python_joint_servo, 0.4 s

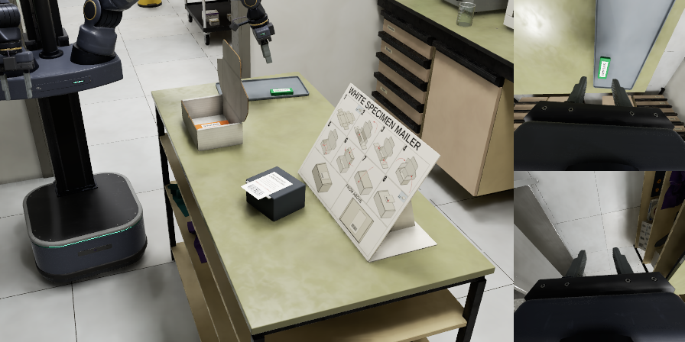R joints -30 30 -20 98 -22 45 37, 516 -148 1022, 25 -5 -97, 21 98 0, 50. L joints 26 45 -44 54 15 60 20, 446 687 980, 5 23 -97, -97 24 0, 46. Torso joints 548. Base. Camera 2230 -149 1740, -77 34 -53, 41 91 0
right.servo_j([-0.525, 0.522, -0.348, 1.717, -0.387, 0.793, 0.650])
right.gripper.move(0.050)
left.servo_j([0.446, 0.785, -0.776, 0.941, 0.256, 1.052, 0.342])
left.gripper.move(0.046)
torso.move(0.548)
base.move(0.000, 0.000, 0.000)

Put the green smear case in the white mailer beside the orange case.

right.servo_j([-0.524, 0.522, -0.348, 1.716, -0.386, 0.793, 0.649])
left.servo_j([0.672, 0.989, -0.687, 0.702, 0.327, 1.029, 0.262])
